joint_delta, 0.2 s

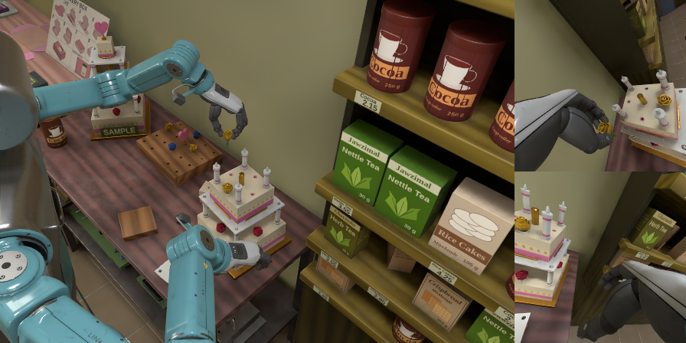R joints 98 67 -93 135 46 -67 93, 490 -211 193, 4 26 -96, 98 -17 -1, 78, tips 15 0 124, 21 93 125, 4 93 125. L joints 85 25 -48 96 55 -93 27, 607 100 305, -1 0 -100, -90 44 1, 16, tips 15 -31 124, 23 -63 126, 6 -62 125. Torso joints 186. Base. Camera 247 -720 1007, 35 64 -68, 89 -46 3

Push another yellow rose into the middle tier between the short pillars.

R500500500500500500500501t500500500i500500500m500499500 L548428490444510494477485t503478492i499512496m500510496 B500500500
